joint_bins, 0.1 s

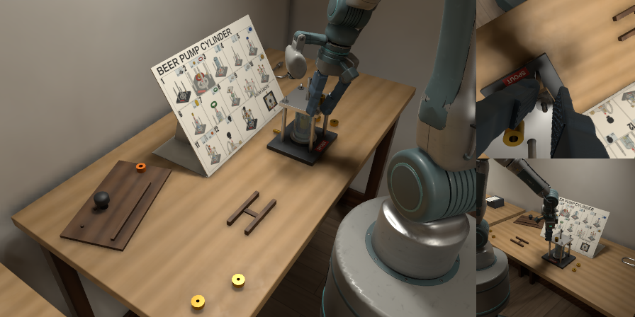R joints 33 5 129 17 46 -7, 375 -160 156, 13 17 -98, 60 77 21, 20. Torso joints 125. Base. Camera -65 611 695, 52 -58 -62, -75 -66 0

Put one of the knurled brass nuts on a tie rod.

127 124 126 124 133 131 58 128 128 128 128
